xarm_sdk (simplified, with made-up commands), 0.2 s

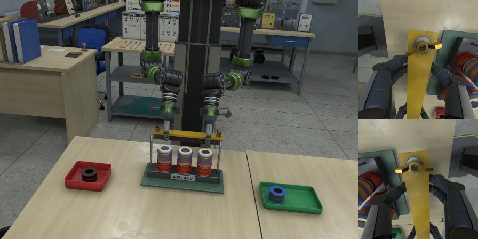R 457 -89 873, -3 0 -100, -100 0 3, 26, tips 0 -23 145, 12 20 146, -12 20 147. L 457 80 873, -2 0 -100, 100 0 -2, 26, tips 0 23 145, 12 -20 147, -12 -20 147. Base. Camera 1636 35 1491, -91 -6 -42, -9 99 5
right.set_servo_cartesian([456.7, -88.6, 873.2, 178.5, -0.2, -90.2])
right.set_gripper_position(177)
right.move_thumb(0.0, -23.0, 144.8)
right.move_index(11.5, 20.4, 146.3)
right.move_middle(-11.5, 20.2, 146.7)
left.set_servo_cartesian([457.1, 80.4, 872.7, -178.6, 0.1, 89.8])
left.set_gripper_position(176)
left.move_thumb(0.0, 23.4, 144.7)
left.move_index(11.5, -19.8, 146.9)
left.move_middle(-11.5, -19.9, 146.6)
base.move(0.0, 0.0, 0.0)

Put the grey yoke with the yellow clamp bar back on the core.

right.set_servo_cartesian([462.7, -89.3, 939.5, 178.6, -0.3, -90.3])
right.set_gripper_position(79)
right.move_thumb(0.0, -2.1, 136.4)
right.move_index(11.5, 4.9, 140.7)
right.move_middle(-11.5, 2.8, 140.0)
left.set_servo_cartesian([463.1, 80.7, 938.1, -178.5, 0.1, 89.8])
left.set_gripper_position(77)
left.move_thumb(0.0, 2.6, 136.6)
left.move_index(11.5, -1.3, 140.1)
left.move_middle(-11.5, -2.4, 140.0)
base.move(-0.1, 0.0, 0.0)
